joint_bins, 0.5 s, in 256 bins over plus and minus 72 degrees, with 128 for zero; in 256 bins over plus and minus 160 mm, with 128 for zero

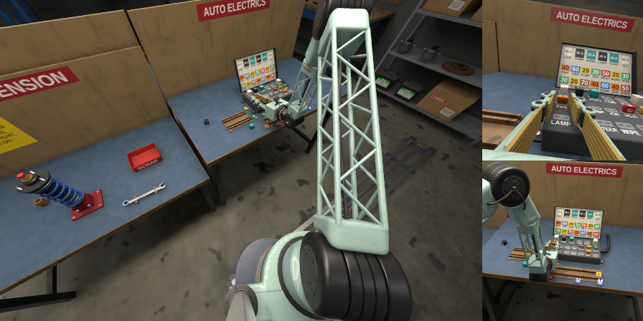R joints 12 63 110 139 75 4, 1009 6 928, 87 46 -17, 47 -88 0, 38. Torso joints 166. Base. Camera 51 203 1585, 57 -5 -82, -9 -100 0

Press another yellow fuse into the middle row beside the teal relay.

130 125 131 124 126 127 48 128 128 128 128
